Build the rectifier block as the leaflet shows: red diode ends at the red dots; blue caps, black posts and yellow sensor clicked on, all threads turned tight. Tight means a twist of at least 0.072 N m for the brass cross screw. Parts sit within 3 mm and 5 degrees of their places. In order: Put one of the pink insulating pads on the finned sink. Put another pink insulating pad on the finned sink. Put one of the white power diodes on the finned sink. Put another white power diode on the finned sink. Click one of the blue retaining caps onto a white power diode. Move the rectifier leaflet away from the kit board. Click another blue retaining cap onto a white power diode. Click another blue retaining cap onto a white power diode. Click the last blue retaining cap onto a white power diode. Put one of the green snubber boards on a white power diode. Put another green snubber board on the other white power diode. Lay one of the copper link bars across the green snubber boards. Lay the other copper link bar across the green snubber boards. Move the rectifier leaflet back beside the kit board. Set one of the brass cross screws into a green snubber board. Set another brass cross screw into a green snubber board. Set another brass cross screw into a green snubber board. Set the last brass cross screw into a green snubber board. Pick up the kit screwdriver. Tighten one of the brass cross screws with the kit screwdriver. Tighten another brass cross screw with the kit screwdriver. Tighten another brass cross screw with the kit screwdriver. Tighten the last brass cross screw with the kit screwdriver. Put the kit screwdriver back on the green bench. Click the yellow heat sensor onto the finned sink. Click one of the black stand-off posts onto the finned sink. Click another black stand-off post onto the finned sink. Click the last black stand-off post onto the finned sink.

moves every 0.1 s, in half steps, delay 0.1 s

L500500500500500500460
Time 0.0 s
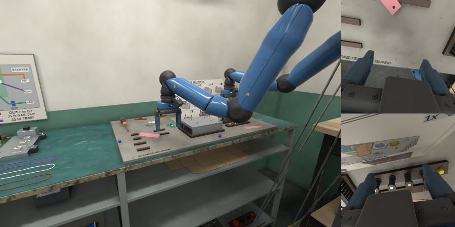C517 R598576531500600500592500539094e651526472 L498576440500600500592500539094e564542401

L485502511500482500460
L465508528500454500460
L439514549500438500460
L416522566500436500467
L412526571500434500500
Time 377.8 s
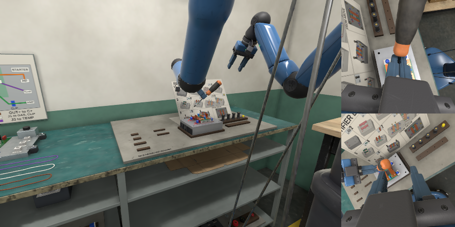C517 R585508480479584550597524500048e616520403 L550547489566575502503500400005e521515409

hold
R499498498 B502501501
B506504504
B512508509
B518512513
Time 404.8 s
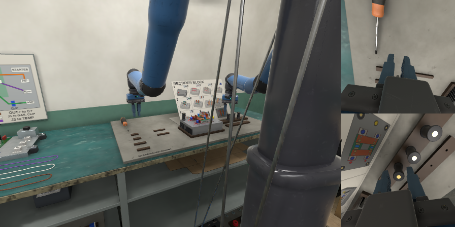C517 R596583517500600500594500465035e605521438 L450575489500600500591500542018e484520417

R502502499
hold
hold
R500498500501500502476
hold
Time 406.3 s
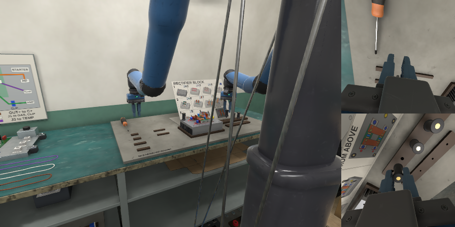C517 R591576515500600500595500469021e604522436 L451575489500600500591500542018e484520417

R383456463500480500500
R390466464498482501500
R404478470498482501500
R435502480499484503500
R466518489501490502500
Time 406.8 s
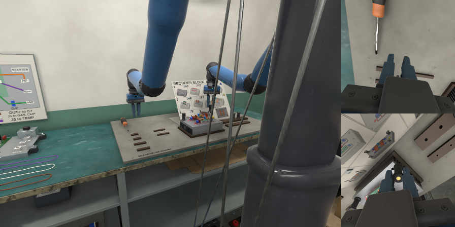C517 R562566506501600500599499487021e593522434 L450575489500600500591500542018e484520417

R487516495
R497504499500498500500
R500500500
hold
hold
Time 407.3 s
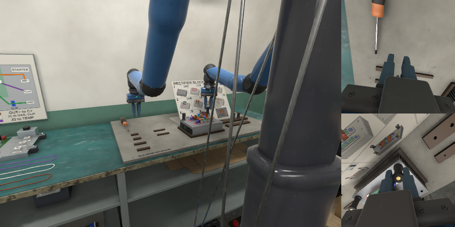C517 R559569505500600500600500490021e591522433 L451575489500600500591500542018e484520417

R500500496
R501502493
R500504491
R500504491501500502500
R499506494
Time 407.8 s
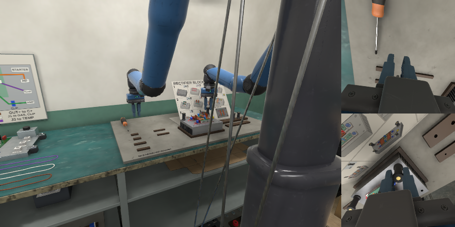C517 R559570504500600500600500490021e591522432 L450575489500600500591500542018e484520417

R501510497
R500514500
R500516500
R500514500
R500512500
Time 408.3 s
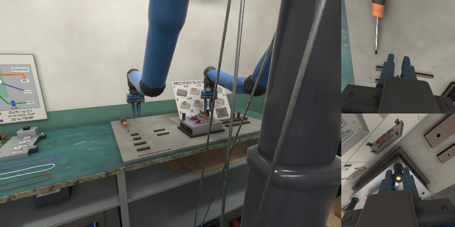C517 R559573504499600500600501490021e592523431 L450575489500600500591500542018e484520417

R500516500
R500522500
hold
hold
R502514499
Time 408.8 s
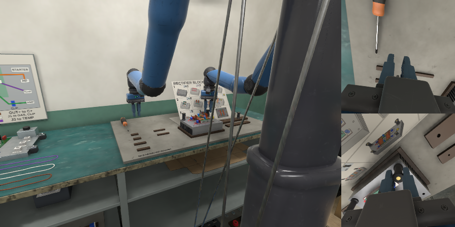C517 R559573504500600501600500490021e592523431 L451574489500600500591500542018e484520417

R502508499
R502500499
R500494500
hold
hold
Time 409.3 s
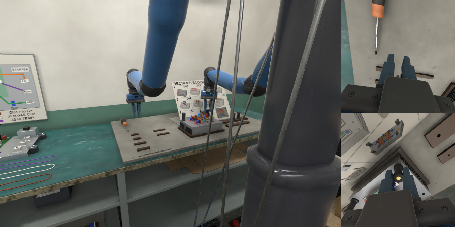C517 R559573504500600501600500490021e592523431 L450575489500600500591500542018e484521417

hold
hold
R500498500
hold
hold
hold
R500500500
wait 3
R500500500500500500510
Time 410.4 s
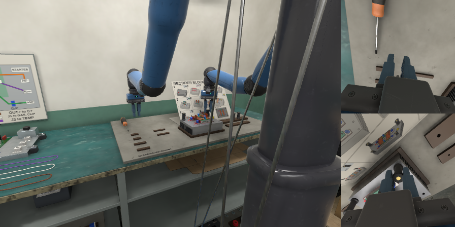C517 R559573504500600501600500490021e592523431 L450575489500600500591500542018e484520417

R500500500500500500508
hold
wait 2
R502486499
R502466499500500500506
R527462509500504500500
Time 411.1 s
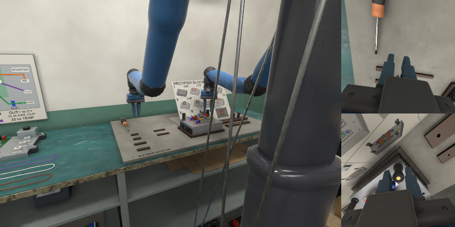C517 R559572504500600501600500490029e592523431 L450575489500600500591500542018e484520417

R569468525500510500500
R602482538500514500500
R617496546500516500500
R622506548497516499500
R622512546499514498500
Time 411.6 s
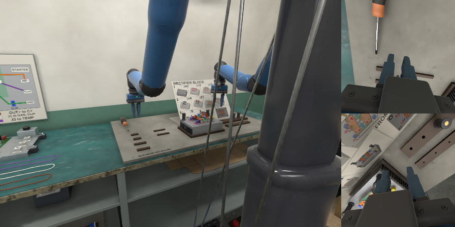C517 R579566511499600501598501481035e599522435 L450575489500600500591500542018e484520417

R611522543502514499500
R591536534500516500500
R559542523499514498500
R529544510501510497500
R508532503
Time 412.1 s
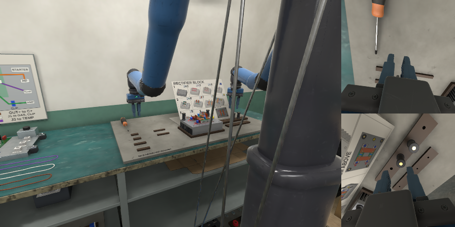C517 R606573521499600499594500467035e609519442 L450575489500600500591500542018e484520417

R500512500502502499500
hold
R499498498500500500500
hold
R500506500
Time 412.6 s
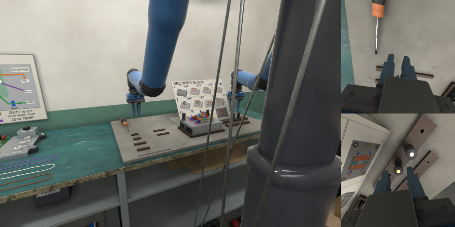C517 R607577521500600500594500465035e609519441 L450575489500600500591500542018e484520417

R498516501
R498522501
R500524500
R500520500
R500514500
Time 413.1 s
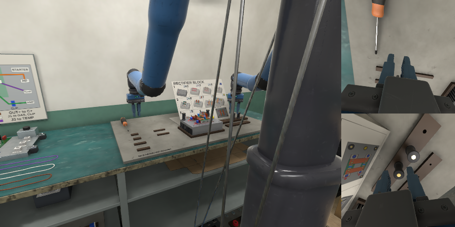C517 R607582522500600500594500465035e609518442 L450575489500600500591500542018e484520417

R500506500
hold
hold
R499500498500500500476
hold
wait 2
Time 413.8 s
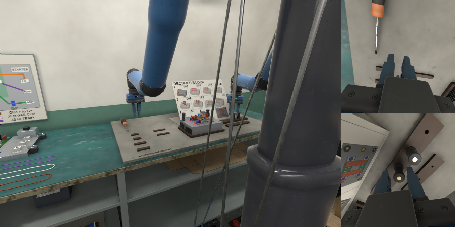C517 R607584522500600500594500465035e609518442 L450575489500600500591500542018e484520417

hold
hold
R502496499
R502480499
R496460497500496500500
